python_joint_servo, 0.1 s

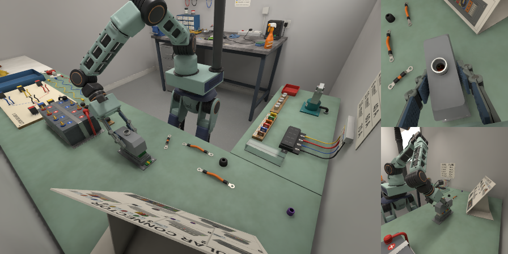R joints -24 55 -46 99 79 83 33, 540 107 953, 1 67 -75, 100 -2 0, 51. Torso joints 408. Base. Camera 779 624 1406, -60 -50 -62, -61 79 -4
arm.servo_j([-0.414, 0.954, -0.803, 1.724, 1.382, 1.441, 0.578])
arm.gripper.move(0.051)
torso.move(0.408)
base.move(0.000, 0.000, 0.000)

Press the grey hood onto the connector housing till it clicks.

arm.servo_j([-0.398, 0.987, -0.778, 1.731, 1.395, 1.427, 0.544])
arm.gripper.move(0.040)
